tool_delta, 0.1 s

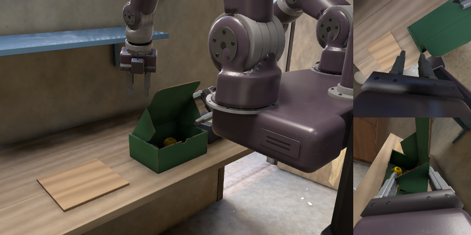R 53 395 1080, -84 24 -48, -52 -61 60, 76. L -107 270 917, -7 96 27, 100 6 3, 36. Base. Camera 538, 0 36 93, 100 0 0

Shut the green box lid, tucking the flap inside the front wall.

R500500500500500500495 L518507492495499517507
